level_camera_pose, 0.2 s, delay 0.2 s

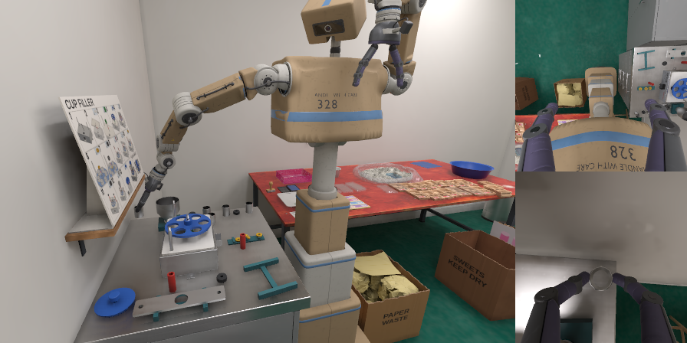R -502 464 978, -52 84 -16, -28 1 96, 31, tips 0 -24 146, 0 23 147. L 349 -30 771, 0 100 0, -97 0 -25, 126, tips 0 75 146, 0 -74 147. Base. Camera 1409, 0 30 95, 100 0 0
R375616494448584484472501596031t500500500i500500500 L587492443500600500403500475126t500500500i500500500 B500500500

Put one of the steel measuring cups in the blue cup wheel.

R388600487436571472461500592016t500506498i500489497
